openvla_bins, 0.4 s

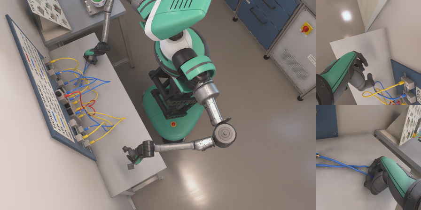R -447 -281 1639, -13 56 82, -85 -49 20, 0, tips 18 38 106, 18 62 108, 7 44 74, -10 40 66, -21 39 60. L -165 243 1243, -74 -20 64, -29 -76 -58, 14, tips 18 -27 107, 18 -67 108, 6 -44 74, -10 -40 66, -21 -39 60. Base. Camera 2209, -2 -36 -93

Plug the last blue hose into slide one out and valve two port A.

128 128 128 128 128 128 0 128 131 128 128 128 128 128 128 128 128 128 128 128 128 128 128 128 128 128 128 128 36 128 128 128 128 128 128 128 128 128 128 128 128 128 128 128 128 128 128
